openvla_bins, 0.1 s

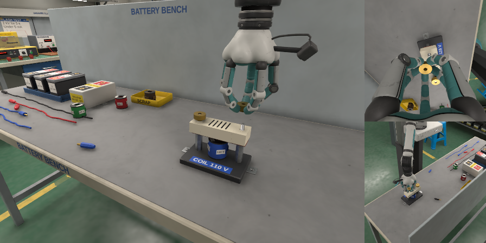R 133 -36 442, 1 90 43, -99 -6 14, 23, tips 0 -19 146, 18 -7 146, 11 16 145, -12 16 146, -18 -5 145. Base. Camera 1128, -1 -91 -42

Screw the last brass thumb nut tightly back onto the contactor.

128 133 128 128 125 126 13 128 128 128 128 128 128 128 128 128 128 128 128 128 128 128 128 128 128
